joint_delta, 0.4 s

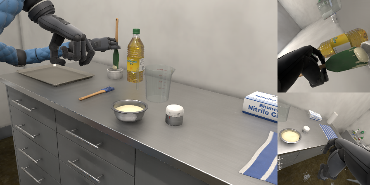R joints 105 33 -64 108 67 -109 72, 531 -149 238, 0 0 -100, 99 -14 0, 19, tips 17 22 108, 26 71 109, 6 44 75, -13 40 66. L joints 22 64 -2 93 23 -11 -30, 644 589 174, 78 62 -10, -62 72 -32, 3, tips 18 -32 107, 25 -57 109, 6 -45 63, -14 -43 56. Torso joints 311. Camera 656 -827 400, 7 94 -32, 100 -7 3

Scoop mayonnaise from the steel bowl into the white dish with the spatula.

R500500500500500500500501t500500500i500500500m500500500r500500500 L503500498501500498500497t502492497i499507496m500500500r500501500
